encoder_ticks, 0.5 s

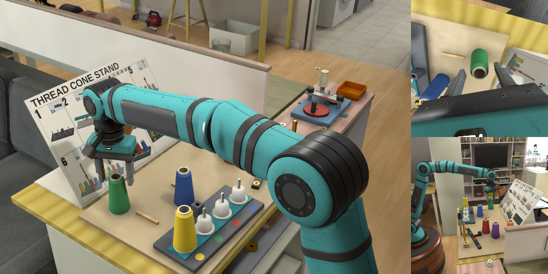R joints -16 19 83 0 78 56, 815 217 112, 0 0 -100, 64 77 0, 64. Camera -101 484 820, 73 -42 -53, -50 -87 0
1865,2263,2990,2047,2938,2687,64

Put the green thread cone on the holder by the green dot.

1866,2264,3004,2051,2920,2685,35
